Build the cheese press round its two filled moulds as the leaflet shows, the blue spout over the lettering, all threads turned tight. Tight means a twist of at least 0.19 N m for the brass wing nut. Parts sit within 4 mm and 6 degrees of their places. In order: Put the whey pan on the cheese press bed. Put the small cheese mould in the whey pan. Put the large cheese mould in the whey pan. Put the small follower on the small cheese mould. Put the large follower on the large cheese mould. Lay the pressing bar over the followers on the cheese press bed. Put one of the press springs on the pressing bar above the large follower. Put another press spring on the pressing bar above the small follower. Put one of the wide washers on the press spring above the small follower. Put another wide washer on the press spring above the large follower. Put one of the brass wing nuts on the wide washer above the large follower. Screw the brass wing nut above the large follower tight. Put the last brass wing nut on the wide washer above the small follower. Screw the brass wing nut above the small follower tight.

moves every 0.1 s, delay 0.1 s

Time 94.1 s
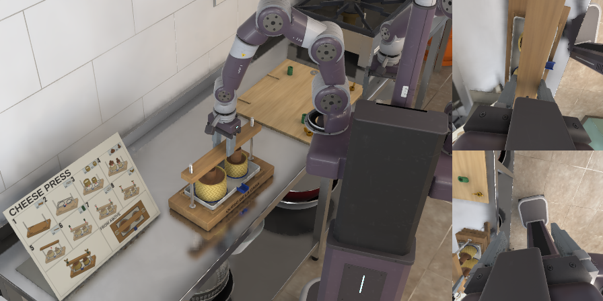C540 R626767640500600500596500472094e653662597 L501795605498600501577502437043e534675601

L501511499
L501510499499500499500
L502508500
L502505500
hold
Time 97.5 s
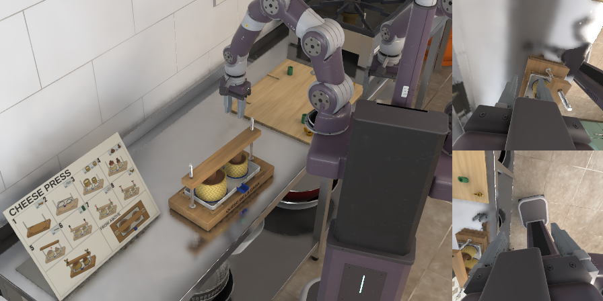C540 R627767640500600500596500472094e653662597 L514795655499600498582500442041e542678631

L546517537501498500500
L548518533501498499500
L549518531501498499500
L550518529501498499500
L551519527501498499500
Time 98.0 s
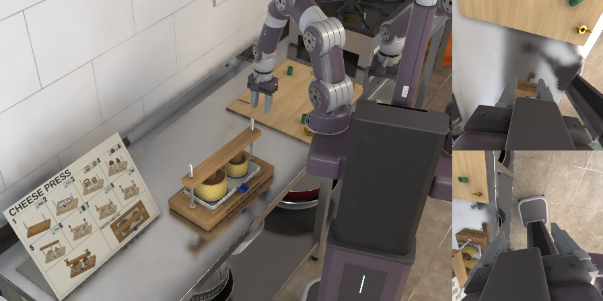C540 R627767640500600500596500472094e653662597 L538804674499600498584500445041e554685646

L551519527501498499500
L551519528501498499500
L550518528501497499500
L550518527
L548517526502498500500
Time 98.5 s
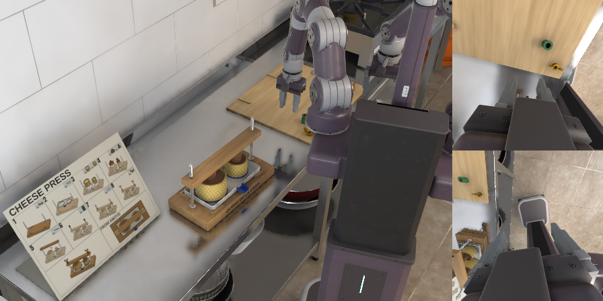C540 R627767640500600500596500472094e653662597 L565815689499600498586500449041e570695659

L538514520
L526509513501499499500
L516505507
L508502503
hold
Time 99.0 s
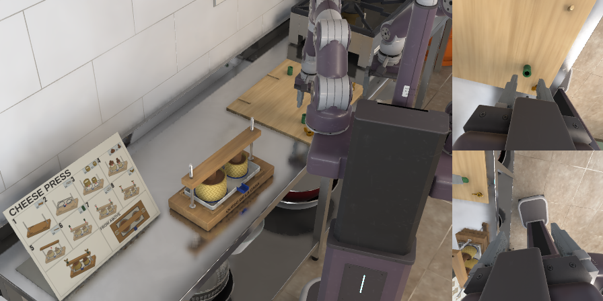C540 R627767640500600500596500472094e653662597 L577819696499600499587500450041e578701663

L502500500
hold
L501499499
hold
hold
L499499498
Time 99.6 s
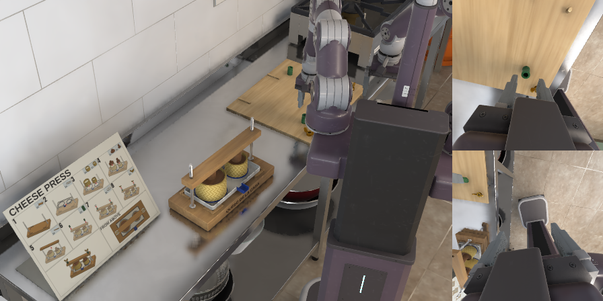C540 R627767640500600500596500472094e653662597 L578820697500600500587500450041e578701663

hold
L500498498
hold
hold
hold
L499511500
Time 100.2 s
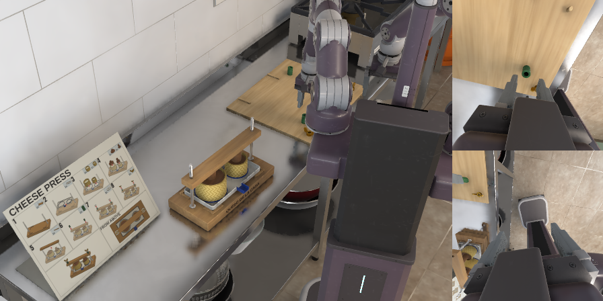C540 R627767640500600500596500472094e653662597 L577819696500600500587500450041e578701663

L498523501
L499527501
L500525500
L500518499
L501510498
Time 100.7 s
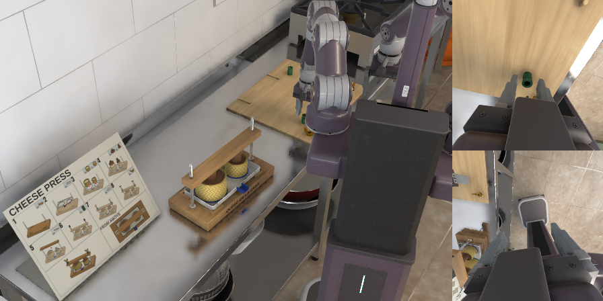C540 R627767640500600500596500472094e653662597 L577832697500600499587500450041e578712667

L501503499
hold
hold
L500499499500500500460
L500499499500500500460
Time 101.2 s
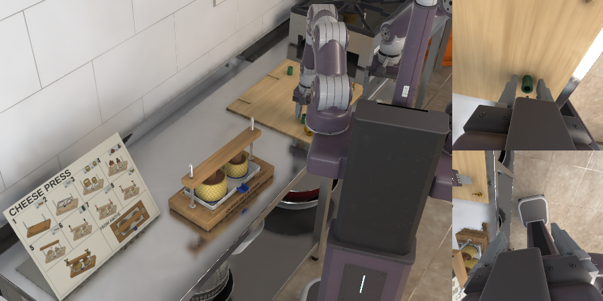C540 R627767640500600500596500472094e653662597 L576833697500600499587500450036e578713668

L501499499500500500463
hold
hold
hold
L498485498
L493471495
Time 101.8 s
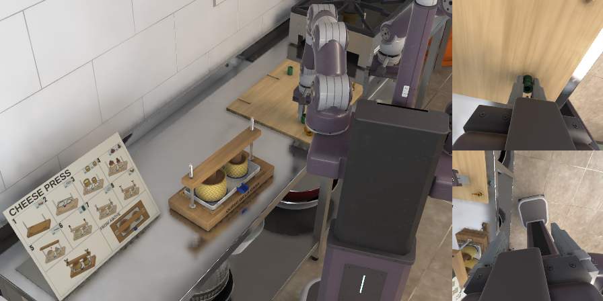C540 R627767640500600499596500472094e653662597 L576831697500600499587500450020e577711667

L479465487
L464467479
L454472474500499500500
L449478472
L447482471
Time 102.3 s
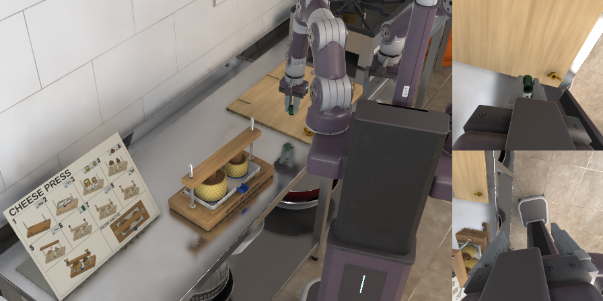C540 R627767640500600499596500472094e653662597 L557816687501600501587500451020e564695657

L448483471
L449482470
L449482469
L450482467499499501500
L452481465
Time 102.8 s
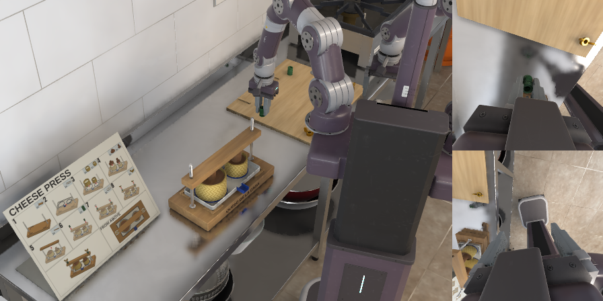C540 R627767640500600499596500472094e653662597 L532808673501600500587500451020e550688647

L454481462
L456481459
L460481456
L463481453
L466481450
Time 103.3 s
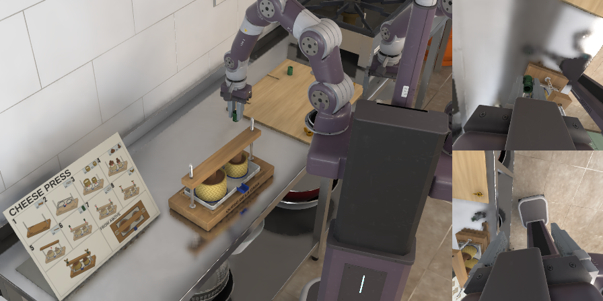C540 R627767640500600499596500472094e653662597 L509798652501600500587500452020e538681631

L469481448499499501500
L473481446
L477482445
L479482444
L481482443
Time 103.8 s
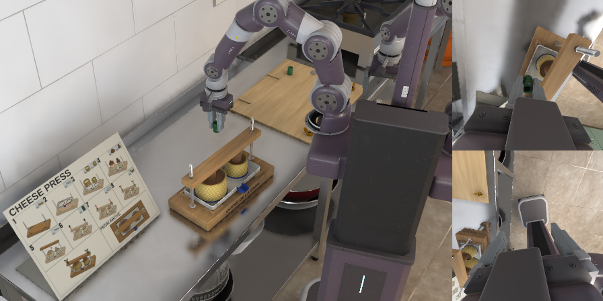C540 R627767640500600499596500472094e653662597 L493788621500600501588500452020e534675609

L481482443
L481482443499499500500
L482483443
L483483446
L487487458
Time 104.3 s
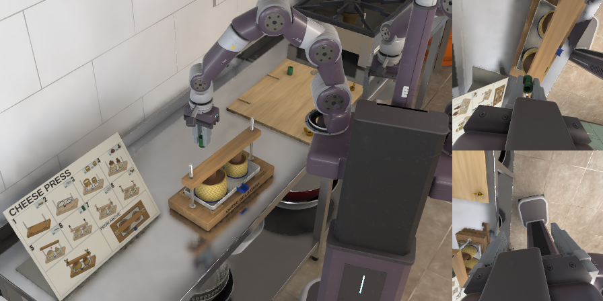C540 R627767640500600500596500472094e653662597 L484779594500600501588500453020e533673597

L491490470
L495494483
L498497492
L500498497
hold
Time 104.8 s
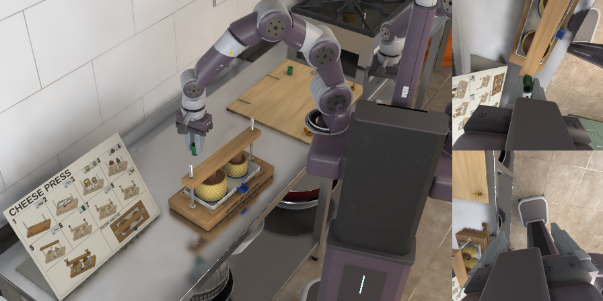C540 R627767640500600500596500472094e653662597 L480776582500600500588500453020e532673590

hold
L501499500
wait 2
L502499501
hold
L502499501
hold
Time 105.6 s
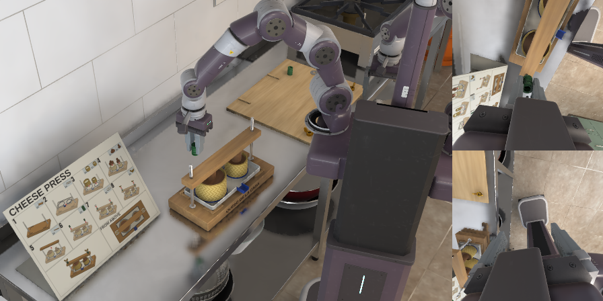C540 R627767640500600500596500472094e653662597 L480776582500600500588500453020e532673591

hold
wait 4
L498501495
L496503490
L494503488
L494504488499500500500
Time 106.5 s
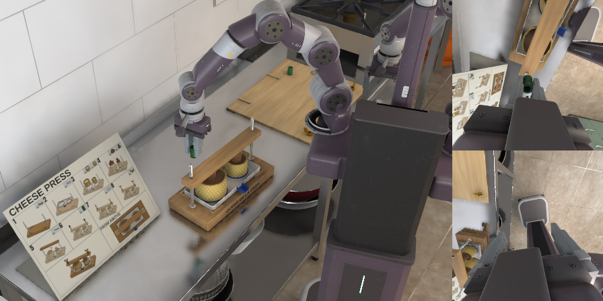C540 R627767640500600500596500472094e653662597 L478777579500600500588500453020e530675589

L496503489
L498503493
L499503497
L500504499
L501504500
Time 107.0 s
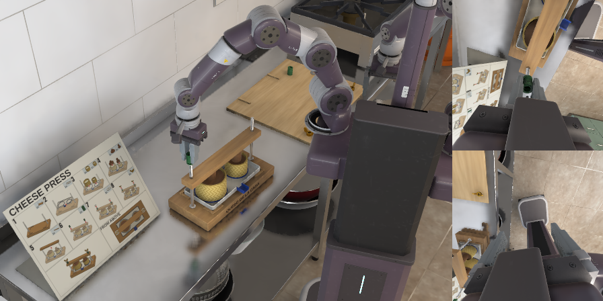C540 R627767640500600500596500472094e653662597 L477780575500600499588499453020e528676587

L502503500
L502503500
L501502500
L501501501
hold
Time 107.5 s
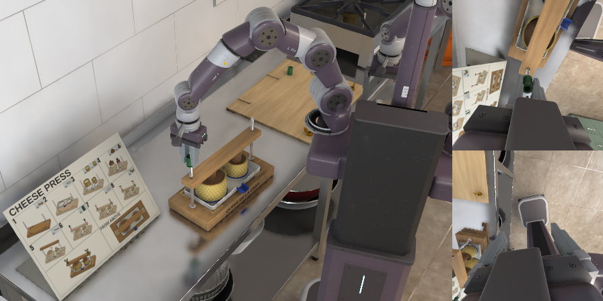C540 R627767640500600500596500472094e653662597 L477782575500600499588499453020e527678587

hold
hold
L501508500
L501518500
L501525500
L501526500
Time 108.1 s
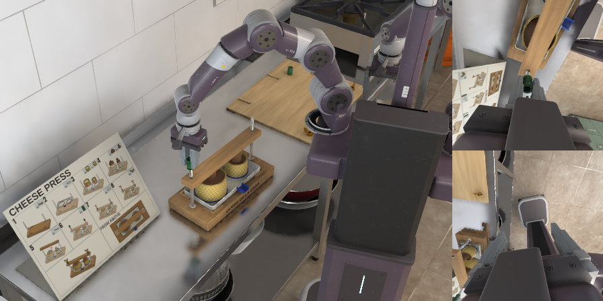C540 R627767640500600500596500472094e653662597 L477787575501600499588499453020e524681586

L501518500
L501509500
hold
hold
hold
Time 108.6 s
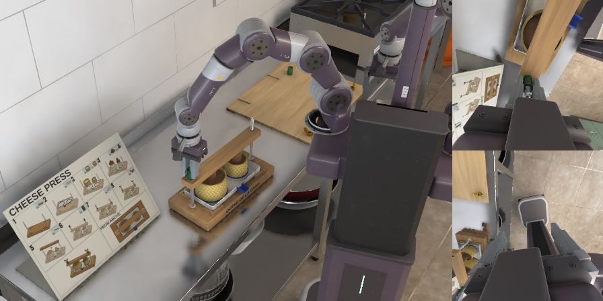C540 R627767640500600500596500472094e653662597 L477794575500600499588499453020e522685586

hold
L501500500500500500522
hold
L501499500
hold
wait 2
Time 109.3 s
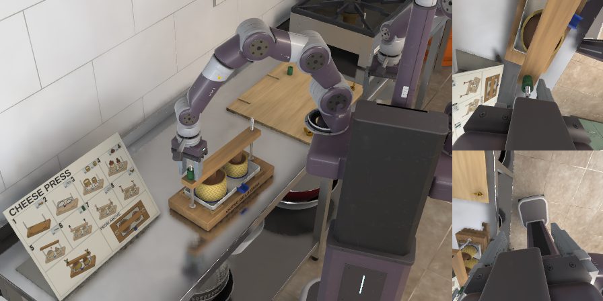C540 R627767640500600500596500472094e653662597 L477795575500600499588499453042e521685586

L502484501
L504469505
L514467522
L525474541
L531485552500499500500
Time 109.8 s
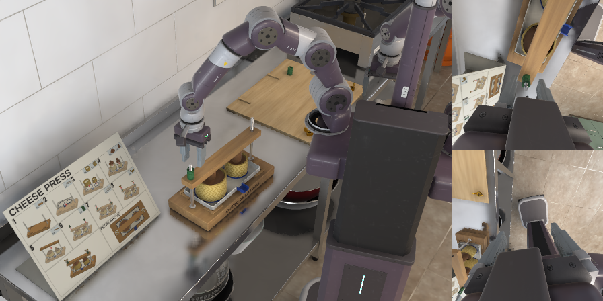C540 R627767640500600500596500472094e653662597 L482783584500600499588500453042e530675592

L532494556
L533499557
L533500556
L533502556501499499500
L531503557
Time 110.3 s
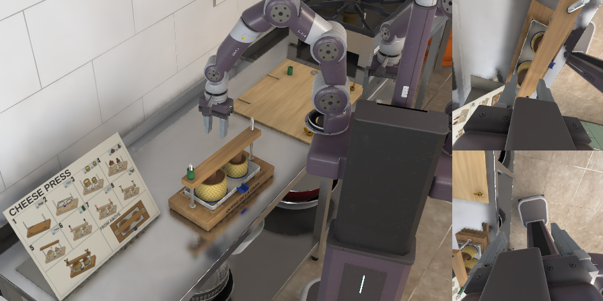C540 R627767640500600500596500472094e653662597 L498782614499600498589500454042e541669606

L529506558
L528509559
L525512559
L522514559502499499500
L519517560
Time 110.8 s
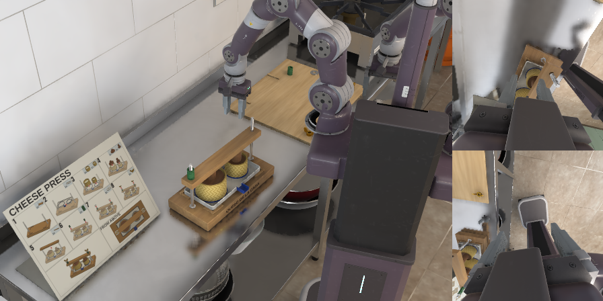C540 R627767640500600500596500472094e653662597 L511787646500600498589499455042e544673623

L517519560
L515522559501499500500
L513525559
L511527558
L510527557
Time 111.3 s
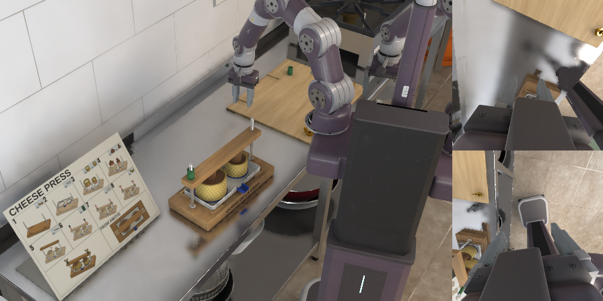C540 R627767640500600500596500472094e653662597 L518800677500600498590499456042e544687645

L509528557
L508528557502499500500
L508529557
L508527554
L507523545
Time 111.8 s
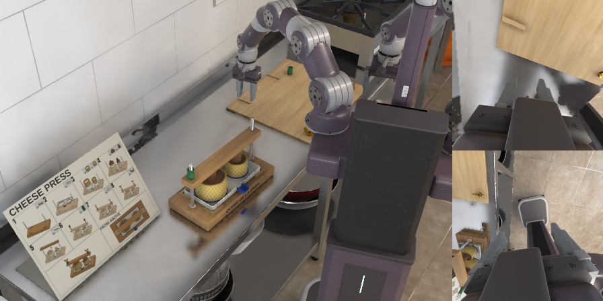C540 R627767640500600500596500472094e653662597 L522815708500600498590499457042e545711663

L505517533
L503509517
hold
L501499500
L501499499
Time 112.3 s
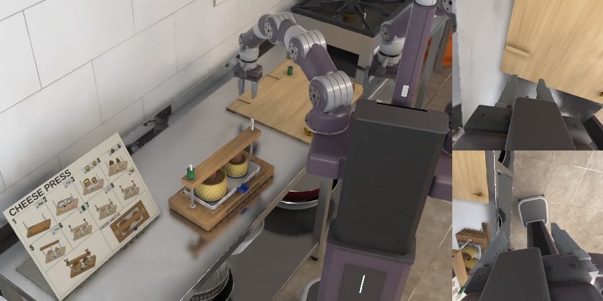C540 R627767640500600500596500472094e653662596 L523820717500600499590500457042e546720667

hold
hold
hold
L500499498
hold
hold
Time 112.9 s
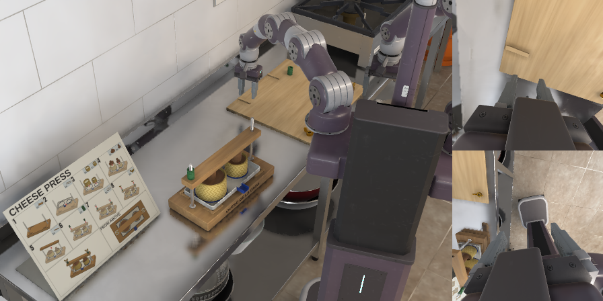C540 R627767640500600500596500472094e653662597 L523820717500600499590500457042e546720667

hold
B502499500
B509497500
B520493500
B530489501
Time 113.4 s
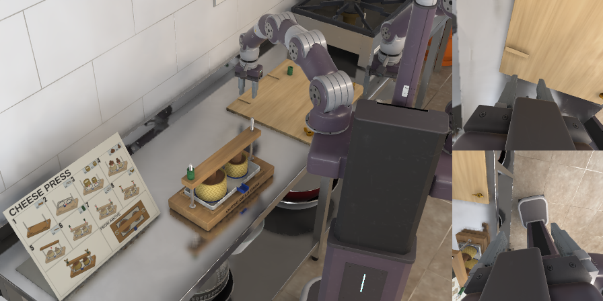C540 R628766642500600500596500472094e655662600 L524820719500600500590500457042e549720671

B540486501
L503500502 B547483501
B554481501
B558479501
B561478501
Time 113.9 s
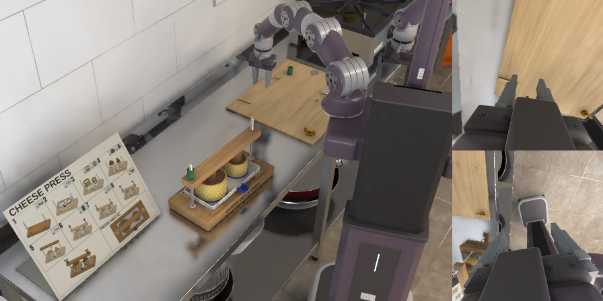C540 R645767666500600500596500472094e672662623 L541820742500600499590500457042e565720693

B562478501
B562478501
B559479501
B555480502
B549482501
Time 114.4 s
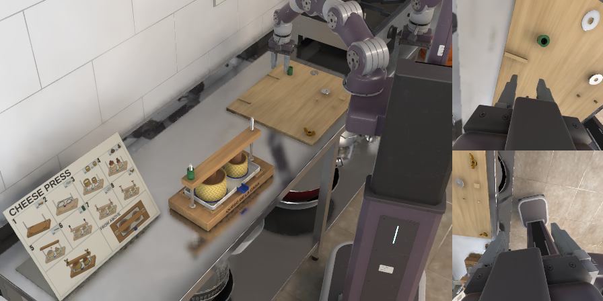C540 R665767695500600499596500473094e692662651 L561820770500600499591500458042e585720720

B541485501
B533489501
B524492501
B513495500
hold
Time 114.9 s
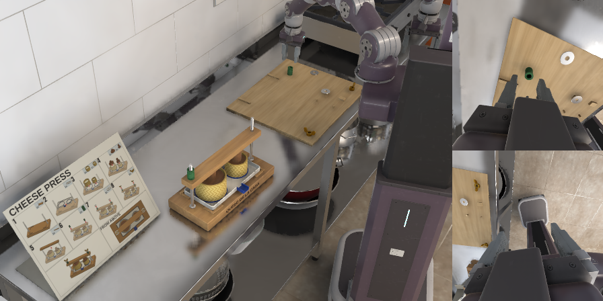C540 R675767708500600499596500473094e702662664 L570820784500600499591500458042e594720734

hold
hold
hold
hold
hold
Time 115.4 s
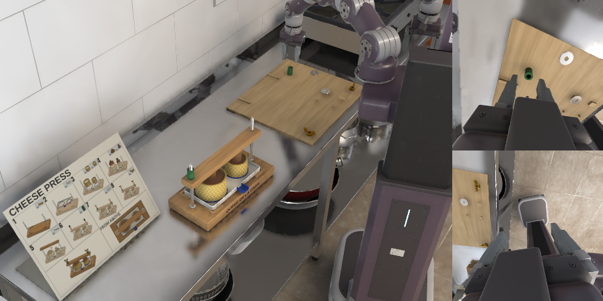C540 R675767708500600500596500473094e702662665 L570820783500600499591500458042e594720734

hold
hold
hold
hold
hold
